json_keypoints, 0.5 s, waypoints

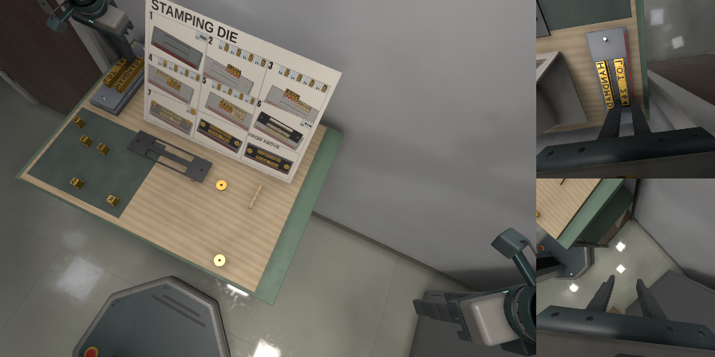R 511 -475 206, 0 1 -100, 61 -79 0, 50. L 746 391 58, 14 1 -99, -5 100 0, 21. Base. Camera 381 -155 717, 35 7 -94, 46 -88 10
{"right": {"points": [510.6, -475.8, 325.5, 489.4, -447.3, 205.7, 532.4, -502.5, 205.4]}, "left": {"points": [729.5, 389.9, 176.4, 744.9, 411.4, 57.6, 747.0, 370.5, 57.5]}, "base": [0.0, 0.0, 0.000]}

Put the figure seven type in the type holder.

{"right": {"points": [510.5, -475.7, 325.5, 489.3, -447.2, 205.7, 532.4, -502.4, 205.4]}, "left": {"points": [705.7, 385.8, 204.9, 712.2, 410.7, 85.5, 722.2, 366.8, 85.4]}}
